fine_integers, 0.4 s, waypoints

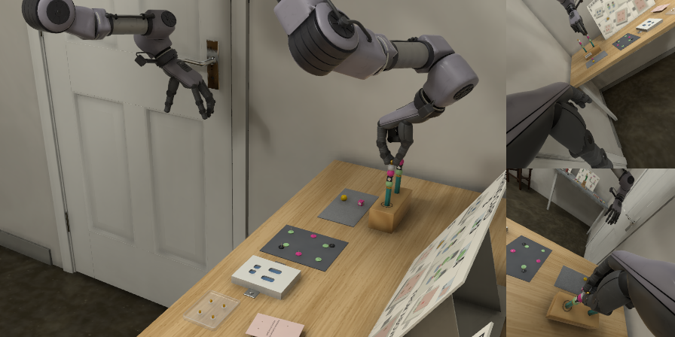R 296 -436 163, -1 -1 -100, -14 99 -1, 2, tips 15 38 124, 21 55 125, 5 54 125, -11 40 62, -27 38 56. L 160 155 136, 0 -1 -100, -50 86 0, 96, tips 15 12 123, 26 -105 124, 5 -106 125, -16 -106 122, -40 -102 103. Base. Camera -699 -1166 699, 58 70 -42, 77 -64 1
29635,-43613,16349,2244,-31267,210,189,1473,3763,12385,2111,5494,12539,500,5412,12516,-1140,4009,6167,-2710,3754,5589,16041,15527,13601,8208,-30296,82,9600,1502,1197,12309,2592,-10543,12444,500,-10619,12530,-1612,-10634,12168,-3972,-10203,10318,0,0,0

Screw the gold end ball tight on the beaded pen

29604,-43492,16347,-11288,-29362,120,0,1573,4469,12173,2112,5099,12413,500,5090,12397,-1143,4107,5824,-2713,3856,5255,16018,15563,13601,8211,-30302,55,9600,1500,1194,12310,2592,-10540,12445,500,-10616,12531,-1612,-10633,12168,-3972,-10201,10319,0,8,-2
